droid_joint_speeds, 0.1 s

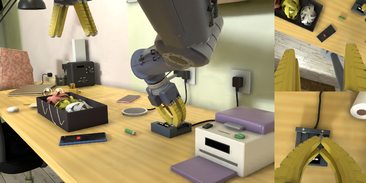R joints 63 7 -73 42 56 -82 -78, 827 -167 38, 41 -29 -87, -59 -81 -1, 0. L joints 86 19 -75 63 125 -126 80, 740 150 327, 0 0 -100, -11 -99 0, 110. Camera -101 -339 337, 93 31 -20, 31 -95 -3

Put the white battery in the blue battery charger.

[0.00, 0.00, 0.00, -0.01, 0.00, 0.01, -0.01, 1.00, 0.00, 0.00, 0.00, -0.01, 0.00, 0.00, 0.00, 0.00]
